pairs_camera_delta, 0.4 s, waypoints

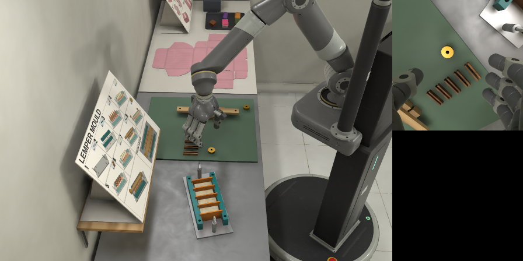R 36 8 1663, 3 73 69, -72 50 -49, 95, tips 0 -65 176, 30 54 178, 0 54 178, -30 54 178. Base. Camera 1269, -2 -74 -68

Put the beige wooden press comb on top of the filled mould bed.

position x=-2 y=-78 z=+93 rotation rx=-0.7 ry=-17.9 rz=-15.8 grip=-11 thumb thumb_x=+0 thumb_y=+8 thumb_z=+0 index index_x=+0 index_y=-3 index_z=+0 middle middle_x=+0 middle_y=-3 middle_z=+0 ring ring_x=+0 ring_y=-3 ring_z=+0 | base forward=+0 left=+0 turn_left=+0.0
